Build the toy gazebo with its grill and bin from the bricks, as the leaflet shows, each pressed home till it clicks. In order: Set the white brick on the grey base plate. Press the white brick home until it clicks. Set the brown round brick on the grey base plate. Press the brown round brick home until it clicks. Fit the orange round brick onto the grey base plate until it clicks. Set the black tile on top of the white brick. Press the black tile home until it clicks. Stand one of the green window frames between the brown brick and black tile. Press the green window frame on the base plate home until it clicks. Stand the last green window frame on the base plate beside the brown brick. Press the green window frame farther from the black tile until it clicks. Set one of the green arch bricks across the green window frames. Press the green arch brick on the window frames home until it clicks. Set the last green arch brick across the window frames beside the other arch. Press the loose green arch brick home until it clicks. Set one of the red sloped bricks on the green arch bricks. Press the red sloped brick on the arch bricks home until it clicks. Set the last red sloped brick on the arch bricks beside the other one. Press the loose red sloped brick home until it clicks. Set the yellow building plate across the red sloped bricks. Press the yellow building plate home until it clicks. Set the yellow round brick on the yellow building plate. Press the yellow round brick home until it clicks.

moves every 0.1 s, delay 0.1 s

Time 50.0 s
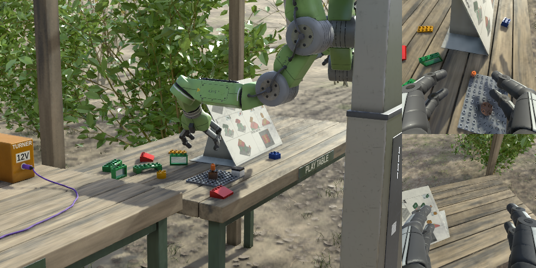C512 R608560886448558563576499564126t518426647i518574647m482574647r482426647e618556781 L496617764519578560596499471077t518546647i518454647m482454647r482546646e547559686

L467507543498485502500
L470505545498485502500
L476502546497485501500
L482500545497486501500
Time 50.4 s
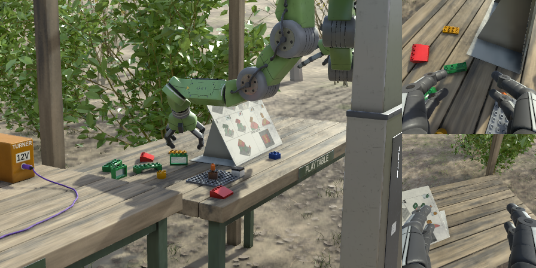C512 R609560886448558563576499564126t518426647i518574647m482574647r482426647e618556780 L483621783506580560600499491077t518546647i518454647m482454647r482546646e536556698

L490499537498489501500
L496501526498492501500
L500501513
hold
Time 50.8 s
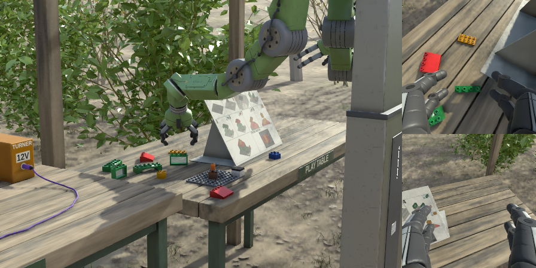C512 R609561887448558563576499564126t518426647i518574647m482574647r482426647e618556780 L478621797497582557600500505077t518546647i518454647m482454647r482546646e532553706

hold
hold
hold
hold
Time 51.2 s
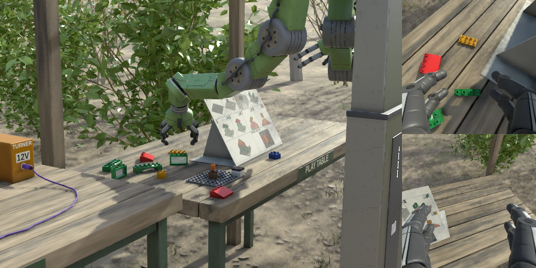C512 R609560886448558563576499564126t518426647i518574647m482574647r482426647e618556780 L479621797497582557600500505077t518546647i518454647m482454647r482546646e532553706

L499499500
hold
hold
hold
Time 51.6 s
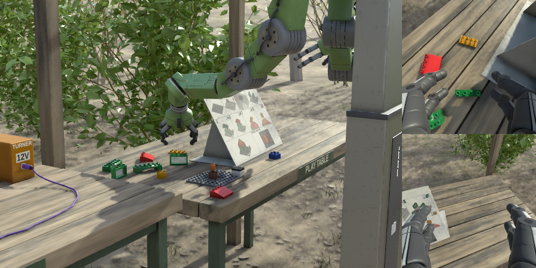C512 R609560886448558563576499564126t518426647i518574647m482574647r482426647e618556780 L478621798497582557600500505077t518546647i518454647m482454647r482546646e532553706

L500508498500499500500
L500517497
L500524497500499500500
L499524498500499500500t500498500i500502500m500503500r500497500
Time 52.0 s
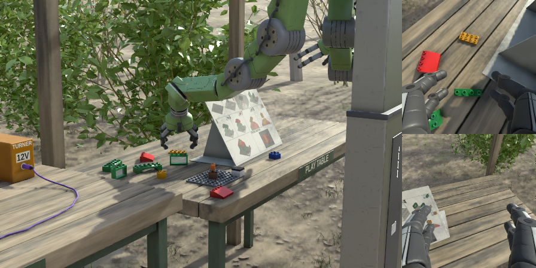C512 R609560886448558563576499564126t518426647i518574647m482574647r482426647e618556780 L478627797497582557600500506077t518546647i518454647m482454647r482546646e531553707

L500520498500499500500t500492500i500508500m500505500r500495500
L500513499t500490500i500510500r500495500
L500506499t500496500i500505500m500505500r500495500
L501502498t500497500i500504500m500505500r500495500
